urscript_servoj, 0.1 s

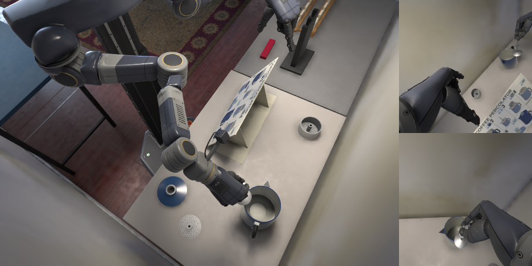R joints -48 79 80 77 -38 -71 -16, 643 -28 317, 4 50 -87, 100 -9 -1, 0, tips 15 35 124, 16 52 126, 6 44 66, -10 41 59, -21 41 54. L joints 77 97 -48 111 90 -95 37, 419 299 497, 2 -2 -100, -100 -2 -2, 72, tips 15 12 123, 15 -106 124, 6 -43 74, -10 -40 66, -21 -39 60. Torso joints 653. Base. Camera 761 -195 1028, -42 22 -88, 63 77 -11
servoj([-0.8340, 1.3733, 1.4032, 1.3494, -0.6557, -1.2467, -0.2857]) # right
rq_move(255) # right
set_thumb([0.015, 0.035, 0.124]) # right
set_index([0.016, 0.052, 0.126]) # right
set_middle([0.006, 0.044, 0.066]) # right
set_ring([-0.010, 0.041, 0.059]) # right
set_little([-0.021, 0.041, 0.054]) # right
servoj([1.3370, 1.6997, -0.8397, 1.9313, 1.5679, -1.6644, 0.6526]) # left
rq_move(64) # left
set_thumb([0.015, 0.012, 0.123]) # left
set_index([0.015, -0.106, 0.124]) # left
set_middle([0.006, -0.043, 0.074]) # left
set_ring([-0.010, -0.040, 0.066]) # left
set_little([-0.021, -0.039, 0.060]) # left
set_torso([0.653])
set_base([0.000, 0.000, 0.0000])

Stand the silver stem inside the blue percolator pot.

servoj([-0.7747, 1.3807, 1.4048, 1.1438, -0.7004, -1.1080, -0.1789]) # right
set_thumb([0.016, 0.041, 0.123]) # right
set_index([0.017, 0.046, 0.123]) # right
set_little([-0.021, 0.041, 0.053]) # right
servoj([1.3375, 1.7001, -0.8386, 1.9322, 1.5691, -1.6651, 0.6533]) # left
rq_move(65) # left
set_index([0.016, -0.106, 0.124]) # left
